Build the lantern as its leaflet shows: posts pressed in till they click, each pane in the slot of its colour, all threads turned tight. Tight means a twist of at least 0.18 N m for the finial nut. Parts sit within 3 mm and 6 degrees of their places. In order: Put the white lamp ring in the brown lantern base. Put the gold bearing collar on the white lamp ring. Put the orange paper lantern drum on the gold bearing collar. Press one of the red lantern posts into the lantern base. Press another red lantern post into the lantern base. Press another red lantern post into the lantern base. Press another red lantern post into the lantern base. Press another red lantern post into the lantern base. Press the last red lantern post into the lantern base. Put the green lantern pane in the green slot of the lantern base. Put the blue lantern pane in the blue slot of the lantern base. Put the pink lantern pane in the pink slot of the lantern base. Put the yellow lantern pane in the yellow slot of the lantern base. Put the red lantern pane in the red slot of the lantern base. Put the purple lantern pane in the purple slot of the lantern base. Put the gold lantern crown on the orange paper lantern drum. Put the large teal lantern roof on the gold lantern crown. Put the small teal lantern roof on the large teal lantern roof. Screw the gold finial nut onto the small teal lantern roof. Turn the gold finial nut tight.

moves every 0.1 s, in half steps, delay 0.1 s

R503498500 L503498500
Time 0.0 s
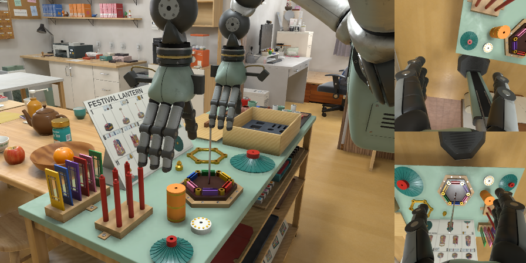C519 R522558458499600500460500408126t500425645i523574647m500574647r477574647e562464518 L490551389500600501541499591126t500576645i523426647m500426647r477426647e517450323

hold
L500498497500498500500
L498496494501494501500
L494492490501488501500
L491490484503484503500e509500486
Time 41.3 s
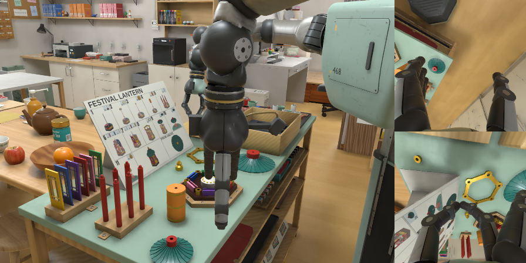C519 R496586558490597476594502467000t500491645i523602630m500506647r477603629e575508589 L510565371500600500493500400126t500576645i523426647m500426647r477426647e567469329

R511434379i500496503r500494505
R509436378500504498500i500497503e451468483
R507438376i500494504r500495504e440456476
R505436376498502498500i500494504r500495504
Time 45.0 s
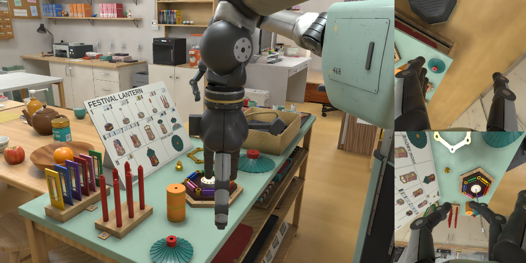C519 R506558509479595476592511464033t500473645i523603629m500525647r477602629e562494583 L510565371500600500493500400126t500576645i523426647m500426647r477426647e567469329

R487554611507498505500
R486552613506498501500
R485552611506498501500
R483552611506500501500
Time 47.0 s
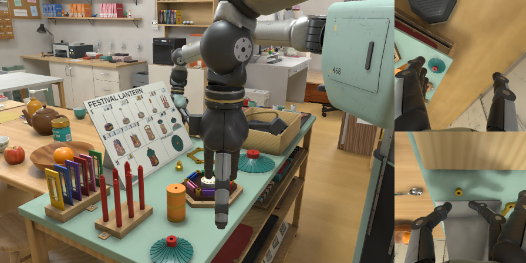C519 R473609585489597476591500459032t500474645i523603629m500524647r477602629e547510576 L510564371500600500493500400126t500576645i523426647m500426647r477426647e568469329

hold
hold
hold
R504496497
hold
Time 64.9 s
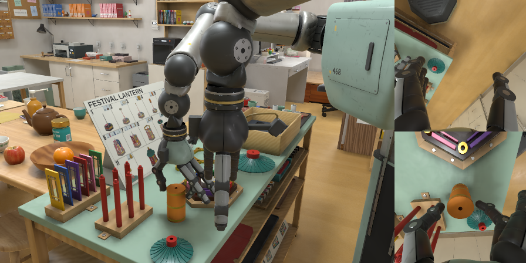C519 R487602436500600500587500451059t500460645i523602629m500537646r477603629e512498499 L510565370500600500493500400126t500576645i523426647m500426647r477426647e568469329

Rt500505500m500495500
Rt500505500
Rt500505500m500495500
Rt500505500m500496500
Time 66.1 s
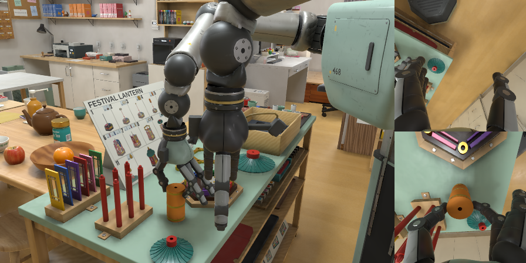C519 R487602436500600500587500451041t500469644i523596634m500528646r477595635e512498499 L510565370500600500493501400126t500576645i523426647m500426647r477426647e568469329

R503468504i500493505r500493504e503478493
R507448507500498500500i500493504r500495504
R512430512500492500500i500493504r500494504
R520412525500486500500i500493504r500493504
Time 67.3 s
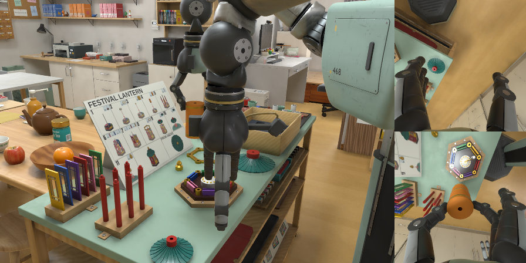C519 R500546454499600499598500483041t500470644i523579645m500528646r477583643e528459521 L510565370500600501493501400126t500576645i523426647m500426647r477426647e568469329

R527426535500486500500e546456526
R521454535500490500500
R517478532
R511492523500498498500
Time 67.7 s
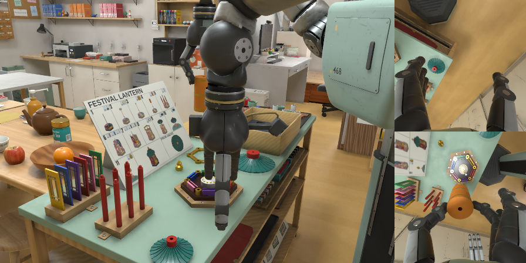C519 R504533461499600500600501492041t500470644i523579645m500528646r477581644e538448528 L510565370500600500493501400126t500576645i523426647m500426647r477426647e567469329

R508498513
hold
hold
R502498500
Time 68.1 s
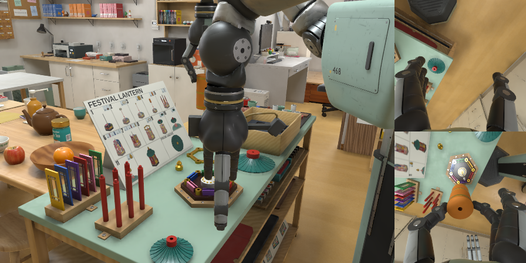C519 R505533464500600500600500493041t500470644i523579645m500528646r477581644e540448531 L510565370500600500493500400126t500576645i523426647m500426647r477426647e567469329

hold
R503498504
R508500511502500500500
R515502520
R521502531502500500500
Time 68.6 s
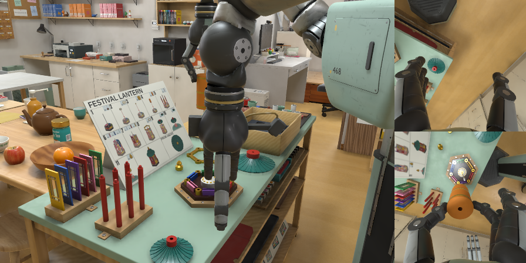C519 R506533465500600500600500493041t500470644i523579645m500528646r477581644e540448532 L510565370500600500493500400126t500576645i523426647m500426647r477426647e567469329

R521502537
R516506528
R510512515502500498500
R505516505
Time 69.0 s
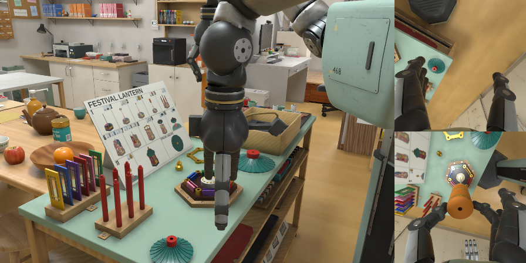C519 R509534471500600501600500493041t500470644i523579645m500528646r477581644e542449538 L510565370500600500493500400126t500576645i523426647m500426647r477426647e567469329

R502516500
hold
hold
hold
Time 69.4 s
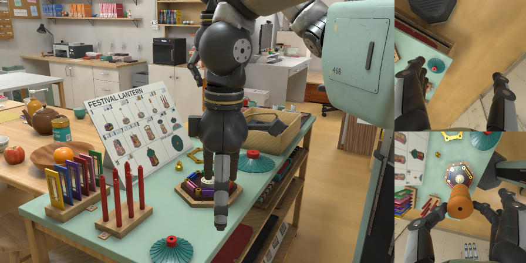C519 R509537471501600502600499493041t500470644i523579645m500528646r477581644e541451538 L510565370500600500493501400126t500576645i523426647m500426647r477426647e567469329

R505506503
R503516504
R502538502
R502560502498500500500e478524501
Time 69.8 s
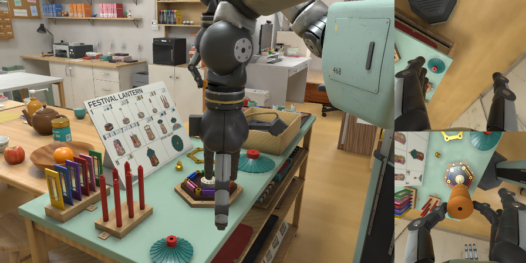C519 R510538472501600502600499493041t500470644i523579645m500528646r477581644e540451538 L510565370500600500493500400126t500576645i523426647m500426647r477426647e567469329

R502576502492500503500e478536513
R503584504484500504500e479554537
R503582508464500505500e498582589
R503576510444500506500e529606633
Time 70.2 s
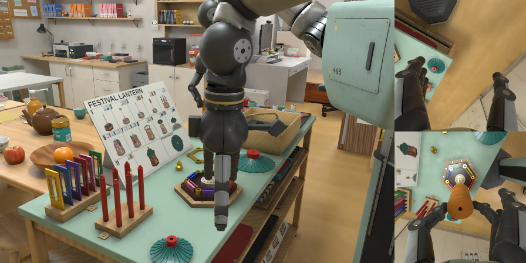C519 R510555472500600496600500493041t500470644i523579645m500529646r477581644e535459542 L510565370500600501493501400126t500576645i523426647m500426647r477426647e567469329

R504572512438502507500e549636643
R503576510442502506500e556646623
R503582506462500505500e536616572
R500584502484500504500e508576527
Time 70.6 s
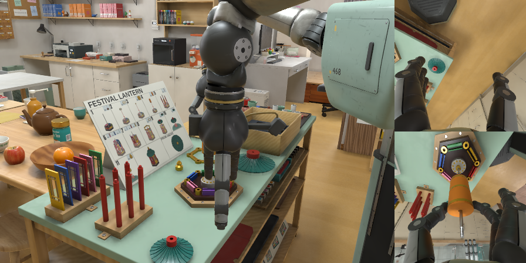C519 R509569473497592461600500492041t500470644i523579645m500529646r477581644e543486569 L510565371500600500493500400126t500576645i523426647m500426647r477426647e568469329

R500570500
R500552500
R502530500
R502514500
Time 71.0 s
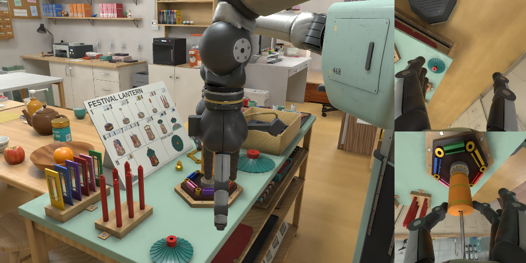C519 R509586473496587451600500492041t500470644i523579645m500529646r477581644e543498572 L510565370500600500493500400126t500576645i523426647m500426647r477426647e567469329

R502504500
hold
hold
Rt500514497i500499500m500477493r500499500
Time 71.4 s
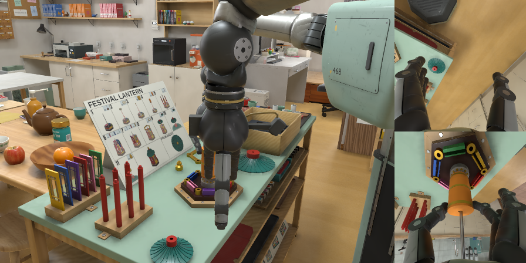C519 R509589473496587450600501492041t500470644i523579645m500529646r477581644e543498572 L510565371500600500493500400126t500576645i523426647m500426647r477426647e567469329

R502500500500500498500t500505499m500492498
Rt500499500i500501500m500500501r500501500
Ri500501500m500501500r500501500
Rt500499500
Rm500500499
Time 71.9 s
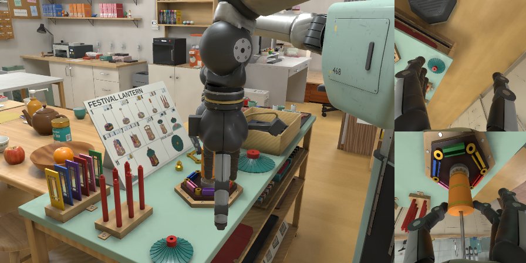C519 R509589473497587450600500492045t500468645i523579645m500531647r477582644e543498572 L510565371500600500493500400126t500576645i523426647m500426647r477426647e567469329

Rt500497500m500502500
Rt500493500i500508496m500506500r500507496
Rt500491500i500514492m500507500r500511493
Rt500494500i500516490m500504500r500512493
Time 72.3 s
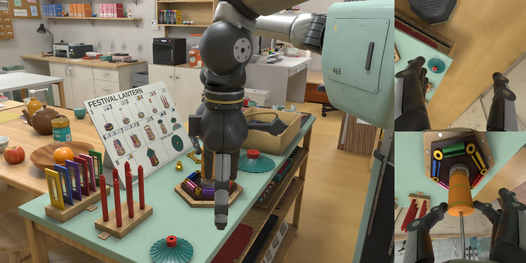C519 R509589473497587450600500492048t500467645i523579645m500533646r477582644e543498572 L510565371500600500493500400126t500576645i523426647m500426647r477426647e567469329

Rt500498500i500513491r500511492
Ri500511492r500510492
Ri500508494r500509493
R502498498i500505496
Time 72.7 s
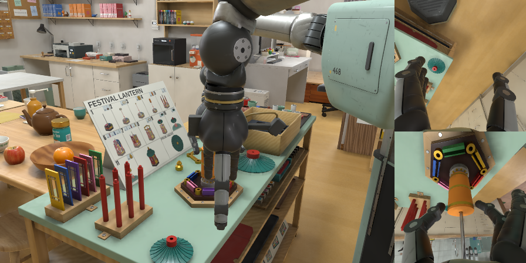C519 R509589473497587450600500492059t500461645i523597633m500537646r477596635e543498572 L510565371500600500493500400126t500576645i523426647m500426647r477426647e567469329

hold
Rr500501499
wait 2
R502496502
R503490504
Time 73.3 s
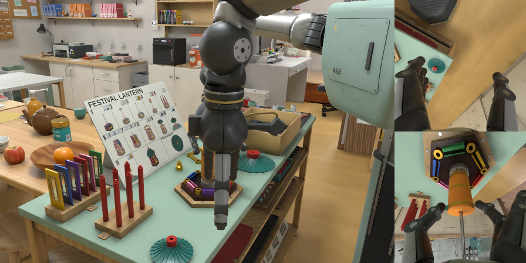C519 R509589473497587450600500492059t500461645i523602630m500537646r477602630e543498572 L510565371500600500493500400126t500576645i523426647m500426647r477426647e567469329

R503482508
R504472514
R502462526
R495454539
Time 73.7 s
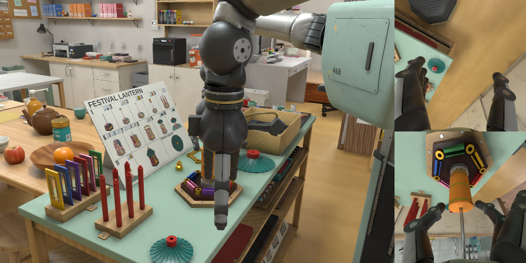C519 R509586474497587450600500492059t500461645i523602630m500537646r477602629e545498574 L510565370500600500493500400126t500576645i523426647m500426647r477426647e567469329

R482458557
R466466575
R456470591500500500500
R450470600e533502520
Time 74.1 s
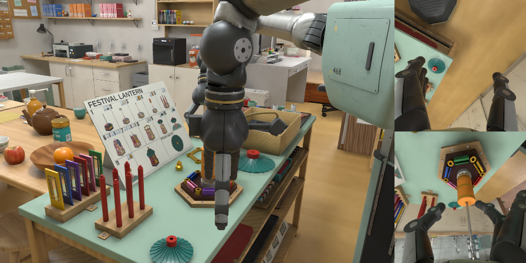C519 R505577487496587450600500492059t500461645i523602630m500537646r477602629e554498580 L510565370500600500493500400126t500576645i523426647m500426647r477426647e568469329

R446468605e522494511
R448468604e511492505
R451470598e502490502
R457474585
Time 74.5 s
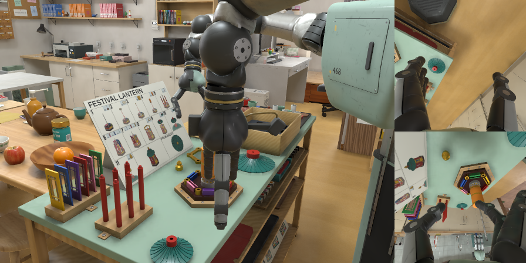C519 R493570509496586450600500492059t500461645i523602630m500537646r477602629e561498583 L510565371500600500493500400126t500576645i523426647m500426647r477426647e567469329

R469478563
R478484544
R487490524
R495494511
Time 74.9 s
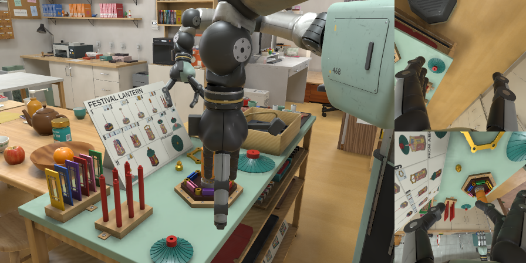C519 R485566523496586450600500492059t500461645i523602630m500537646r477602629e560496583 L510565371500600500493500400126t500576645i523426647m500426647r477426647e567469329

hold
hold
hold
hold
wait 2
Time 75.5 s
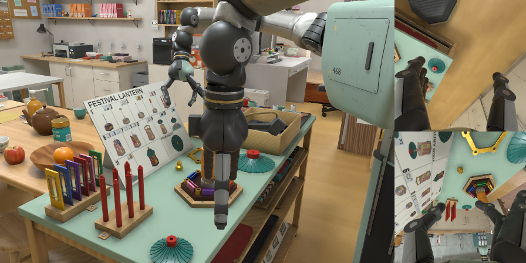C519 R484565526496587451600500492059t500461645i523602630m500537646r477602629e559496582 L510565371500600500493500400126t500576645i523426647m500426647r477426647e567469329

hold
R502494498 L502496498
R502482498e498482498 L502484498e496484503
R504466497e498464498 L504468499e496468503
R504452497e498454498 L504454499e496458503
R504446499e498454498 L504446497e498456502
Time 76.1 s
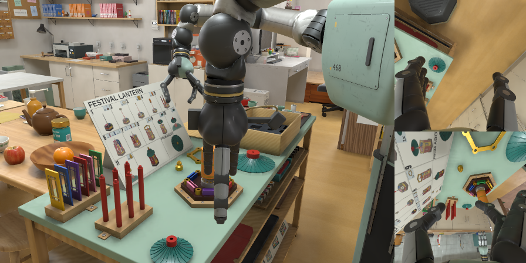C519 R483561526496587451600500492059t500461645i523602630m500537646r477602629e559492582 L510561371500600500493500400126t500576645i523426647m500426647r477426647e568465329

R502448500e496454499 L502448498e499456504
R502456498e496458499 L502458498e496460503
R502458498e496458499 L502460500e496460503
R502460498e498458498 L502460500e496460503
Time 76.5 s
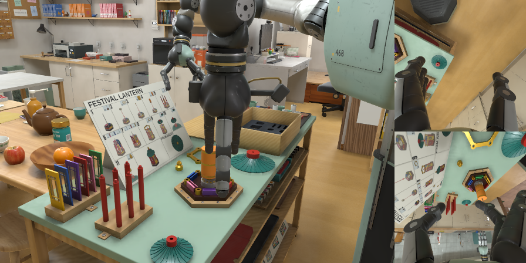C519 R484551526496587451600500492059t500461645i523602630m500537646r477602629e559483582 L510550371500600500493500400126t500576645i523426647m500426647r477426647e568456329

R504460497e498458498 L504462497e496462503
R504464499e498460498 L504466497e494466501
R504474499e496466499 L504476497e492470501
hold
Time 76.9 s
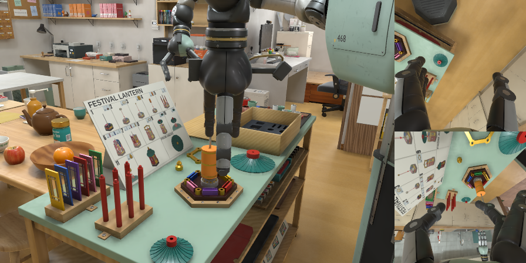C519 R484542526496587451600500492059t500461645i523602630m500537646r477602629e559474582 L510542371500600500493500400126t500576645i523426647m500426647r477426647e568447329

hold
hold
L502496500
hold
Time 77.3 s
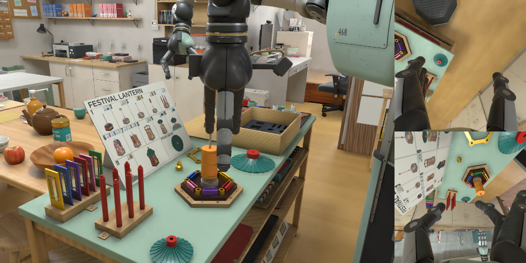C519 R484542526496587451600500492059t500461645i523602630m500537646r477602629e559472582 L510541371500600500493500400126t500576645i523426647m500426647r477426647e567445329

B500501498
R502498498 B501504491
B503508478
B505513465
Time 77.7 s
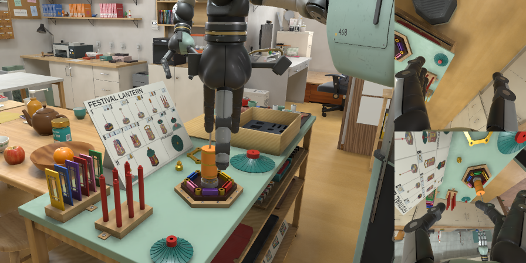C519 R484541526496587451600500492059t500461645i523602630m500537646r477602629e561472582 L510541371500600500493500400126t500576645i523426647m500426647r477426647e566445329

B507517454
B509521444
B510523435
B511525430
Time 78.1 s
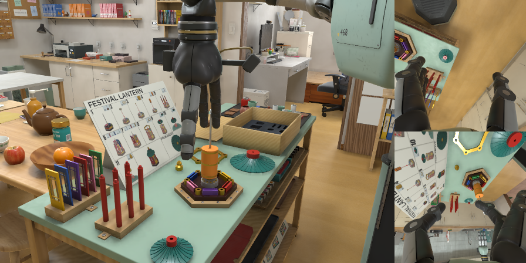C519 R494542537489587452598500478059t500461645i523602630m500537646r477602629e577472582 L498541380500600500479500402126t500576645i523426647m500426647r477426647e549445331

B512527425
B512527424
B511527426
B511525430
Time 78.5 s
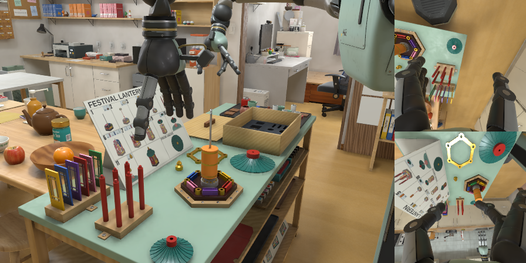C519 R511542551480587455591500459059t500461645i523602630m500537646r477602629e604472578 L484541396500600500460500408126t500576645i523426647m500426647r477426647e520445339

B510523435
B509521442
B507518452
B505513463
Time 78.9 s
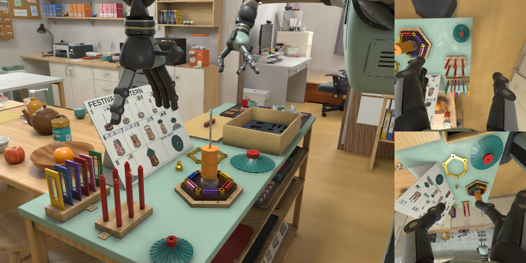C519 R532541561470587460580500440059t500461645i523602630m500537646r477602629e627472569 L471541417501600500441500419126t500576645i523426647m500426647r477426647e498445351

B503508476
B501504489
hold
hold
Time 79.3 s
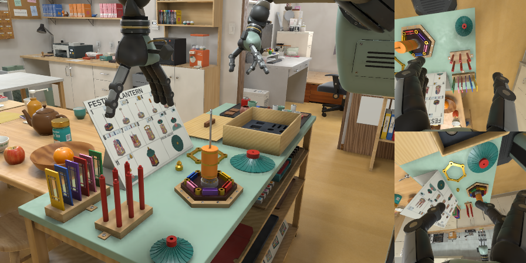C519 R541541564467587463575500434059t500461645i523602630m500537646r477602629e635472564 L468541424501600500434500424126t500576645i523426647m500426647r477426647e489445357

hold
hold
hold
Li500497499r500497499
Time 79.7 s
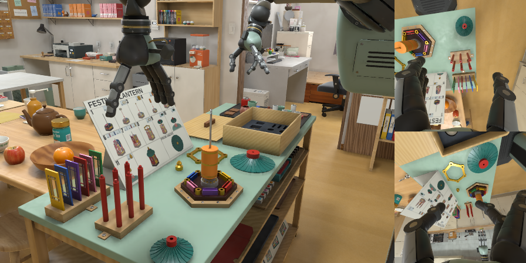C519 R541541564467587463575500434059t500461645i523602630m500537646r477602629e635472564 L469541425500600500435500424126t500576645i523426647m500426647r477426647e489445357

Li500488494r500488494
Li500482490r500482490
Li500481489r500481489
Li500486491r500486491
